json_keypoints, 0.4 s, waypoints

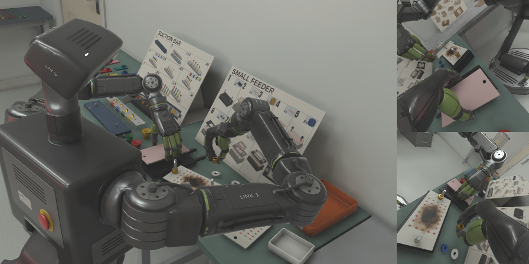R 474 -29 907, -1 1 -100, 7 100 1, 9, tips 15 33 123, 24 57 125, 6 57 125, -10 42 56, -22 42 51. L 452 180 843, -6 0 -100, 24 97 -1, 80, tips 15 0 125, 21 -95 125, 4 -95 125, -13 -95 121, -27 -91 108. Base. Camera -315 -624 1563, 66 56 -50, 67 -74 5
{"right": {"points": [474.9, -30.3, 1026.6, 472.5, -44.0, 906.5, 474.7, -14.7, 906.7], "thumb": [14.9, 33.0, 123.4], "index": [24.0, 57.3, 125.1], "middle": [6.0, 57.4, 125.2], "ring": [-10.1, 42.3, 56.2], "little": [-22.0, 41.8, 51.1]}, "left": {"points": [458.9, 180.3, 962.9, 464.1, 228.7, 842.5, 440.3, 132.1, 843.8], "thumb": [15.1, -0.4, 124.7], "index": [20.7, -94.8, 124.9], "middle": [3.9, -95.1, 125.0], "ring": [-12.9, -95.1, 121.4], "little": [-27.2, -90.9, 108.5]}, "base": [0.0, 0.0, 0.000]}

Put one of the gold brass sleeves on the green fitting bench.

{"right": {"points": [482.6, -25.3, 952.6, 482.5, -34.2, 832.5, 482.3, -14.2, 832.7], "thumb": [16.1, 41.9, 120.8], "index": [22.9, 52.4, 123.3], "middle": [5.9, 53.0, 123.3], "ring": [-10.6, 41.8, 56.8], "little": [-21.8, 41.7, 50.7]}, "left": {"points": [458.3, 179.3, 963.2, 462.0, 220.7, 842.8, 441.7, 138.1, 843.9], "thumb": [15.1, -11.4, 125.2], "index": [21.0, -87.7, 125.9], "middle": [4.1, -90.8, 125.0], "ring": [-12.9, -93.3, 121.5], "little": [-28.0, -91.7, 107.9]}, "base": [-0.1, 0.2, 0.001]}
